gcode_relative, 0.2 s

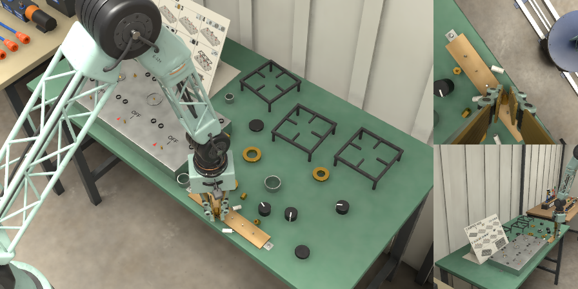R 616 -150 32, 0 0 -100, -73 69 0, 15. Camera 22 -810 1435, 43 46 -78, 67 -74 -6

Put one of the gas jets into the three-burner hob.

G91 G1 X-2.2 Y6.8 Z19.8 A-0.4 B0.7 C1.0 S0.0
